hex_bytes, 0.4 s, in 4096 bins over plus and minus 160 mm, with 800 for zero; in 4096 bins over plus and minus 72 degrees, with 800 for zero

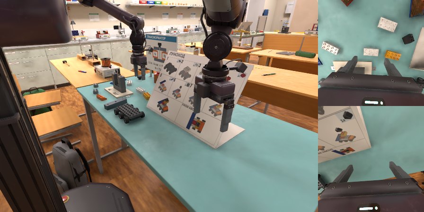R 147 269 466, 0 100 0, 44 0 -90, 110. L -120 300 1026, 0 100 0, 54 0 -84, 80. Base. Camera 402, -1 44 90, 100 2 0

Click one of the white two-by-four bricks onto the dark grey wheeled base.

8008008008008008000007ED8009998008008004A7800800800
